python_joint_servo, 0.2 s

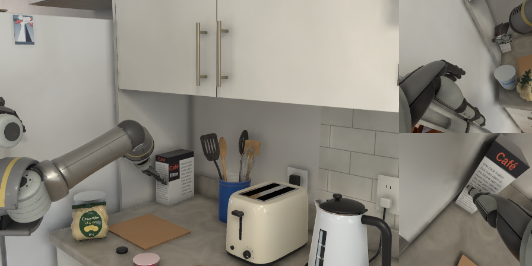R joints -41 135 32 74 -82 41 -111, 733 -401 93, 5 21 -98, 78 -62 -10, 25, tips 47 87 62, 22 121 81, 3 128 87, -15 122 82, -33 104 71. L joints 153 22 -73 125 95 -92 104, 377 -58 370, 18 -17 -97, -97 13 -21, 81, tips 13 10 103, 18 -89 104, 3 -90 105, -11 -90 102, -24 -88 86. Torso joints 215. Camera -873 -655 596, 98 2 -17, 2 -100 0
right.servo_j([-0.719, 2.362, 0.556, 1.296, -1.439, 0.724, -1.937])
right.gripper.move(0.025)
right.move_thumb(0.047, 0.087, 0.062)
right.move_index(0.022, 0.121, 0.081)
right.move_middle(0.003, 0.128, 0.087)
right.move_ring(-0.015, 0.122, 0.082)
right.move_little(-0.033, 0.104, 0.071)
left.servo_j([2.663, 0.378, -1.274, 2.186, 1.666, -1.609, 1.809])
left.gripper.move(0.081)
left.move_thumb(0.013, 0.010, 0.103)
left.move_index(0.018, -0.089, 0.104)
left.move_middle(0.003, -0.090, 0.105)
left.move_ring(-0.011, -0.090, 0.102)
left.move_little(-0.024, -0.088, 0.086)
torso.move(0.215)

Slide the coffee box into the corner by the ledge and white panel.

right.servo_j([-0.755, 2.369, 0.579, 1.228, -1.401, 0.725, -1.997])
right.gripper.move(0.026)
right.move_thumb(0.046, 0.087, 0.063)
right.move_middle(0.004, 0.130, 0.083)
right.move_little(-0.033, 0.104, 0.070)
left.servo_j([2.663, 0.377, -1.274, 2.186, 1.666, -1.609, 1.809])
